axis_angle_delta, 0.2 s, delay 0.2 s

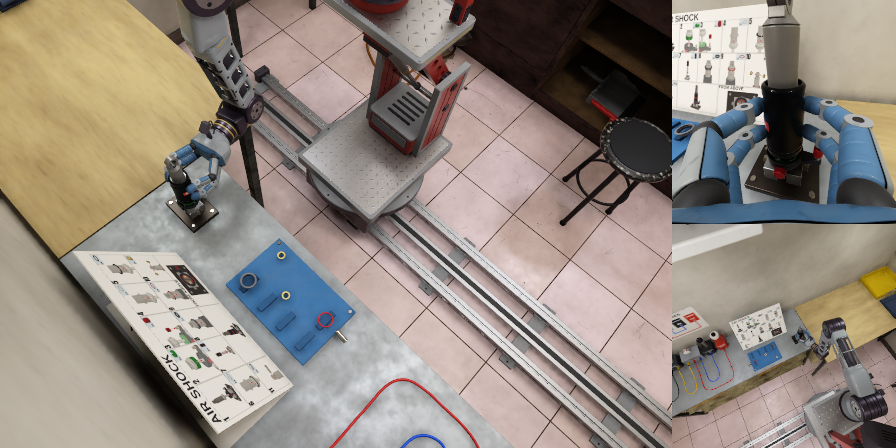R 727 -4 915, 96 26 -11, 26 -97 0, 39, tips 19 -27 145, 18 28 146, -18 28 146, -18 -27 146. Base. Camera 917 601 1907, -34 -27 -90, -70 71 6

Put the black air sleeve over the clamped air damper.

position: -0.1 -0.1 -0.8; rotation: -0.31 0.84 -0.45 0.2; gripper: 2.4; thumb: 0.0 2.8 -1.2; index: 0.0 -4.1 -1.9; middle: 0.0 -4.0 -1.9; ring: 0.0 4.1 -1.9
base: 0.0 0.0 0.0
